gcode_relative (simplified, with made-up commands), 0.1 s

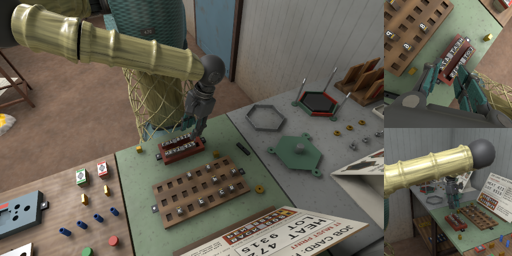R 612 82 966, 6 -31 -95, -85 -51 11, 38. Base. Camera 1083 15 1529, -64 9 -76, 22 97 -6

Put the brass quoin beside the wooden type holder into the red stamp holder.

G91 G1 X18.1 Y13.4 Z-1.5 A2.0 B2.2 C7.8 S38.4
